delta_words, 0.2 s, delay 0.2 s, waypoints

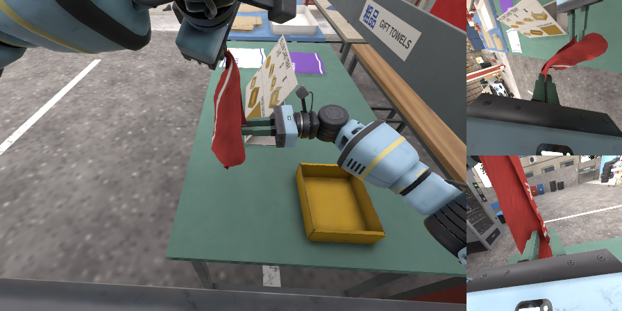R 33 356 416, -99 10 5, 5 0 100, 22. L -24 151 378, 3 71 70, -37 66 -65, 2. Base. Camera 1396, 0 75 67, 100 0 0

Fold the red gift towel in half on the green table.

R right 0 close 22 L right 0 tipright 1 close 2 B500500500
